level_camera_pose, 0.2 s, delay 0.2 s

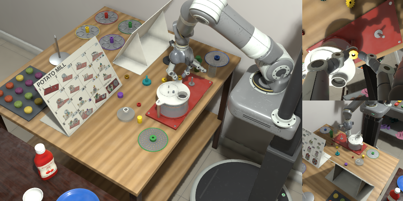R 140 1231 1357, -1 100 0, 91 1 42, 20, tips 0 -20 176, 30 123 159, 0 23 179, -30 124 158. Camera 1373, 0 72 69, 100 0 0
R535808589499600500591501542020t500500500i500500500m500500500r500500500

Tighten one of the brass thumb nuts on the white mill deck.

R535808589500600500588500452005t500509497i500503497m500492498r500503497
